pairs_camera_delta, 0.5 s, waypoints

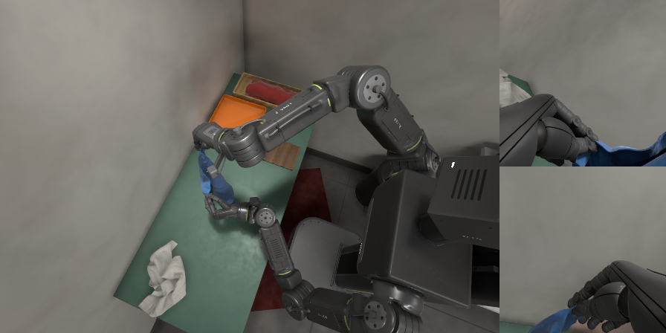R -131 -53 677, -28 31 91, -67 -74 4, 0, tips 13 40 104, 22 44 106, 2 37 105, -11 38 102, -24 40 91. L -139 101 830, -69 -66 30, 72 -64 26, 0, tips 15 -36 105, 21 -40 105, 7 -40 107, -11 -39 102, -23 -40 92. Base. Camera 1783, -1 -39 -92

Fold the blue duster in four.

R: position x=+11 y=-9 z=+9 rotation rx=+0.3 ry=-0.9 rz=-4.6 thumb thumb_x=+3 thumb_y=+22 thumb_z=-10 index index_x=-6 index_y=-14 index_z=-6 middle middle_x=+1 middle_y=-5 middle_z=-3 ring ring_x=+0 ring_y=+0 ring_z=+0 little little_x=+0 little_y=+0 little_z=+0 | L: position x=-6 y=+8 z=-20 rotation rx=-0.4 ry=+8.3 rz=+19.4 thumb thumb_x=+1 thumb_y=-23 thumb_z=-10 index index_x=-5 index_y=+10 index_z=-4 middle middle_x=-2 middle_y=+8 middle_z=-5 ring ring_x=+0 ring_y=+0 ring_z=+0 little little_x=+0 little_y=-1 little_z=+0 | base forward=+0 left=+0 turn_left=+0.0
